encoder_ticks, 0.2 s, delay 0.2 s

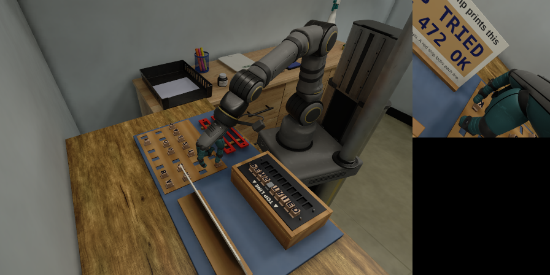R joints -3 3 23 101 -13 40 20, 481 191 92, 0 1 -100, 97 22 0, 10, tips 19 20 104, 18 58 105, 4 28 69. Torso joints 381. Base. Camera 601 609 550, -19 -73 -65, -96 27 -1
2014,2080,2312,3201,1896,2506,2281,10,19,20,104,18,58,105,4,28,69,381,0,0,2048

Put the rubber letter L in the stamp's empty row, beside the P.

2077,2212,2270,3094,1939,2474,2136,10,19,20,104,18,58,106,5,28,69,381,0,0,2048
